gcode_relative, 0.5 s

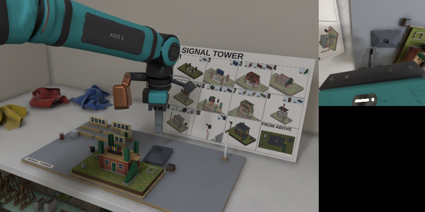R 700 -247 75, 0 0 -100, -98 -19 0, 8. Camera -62 -475 450, 89 27 -36, 29 -96 2

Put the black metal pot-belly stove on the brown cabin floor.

G91 G1 X-113.9 Y24.2 Z43.4 A-0.2 B-0.1 C19.1 S0.0
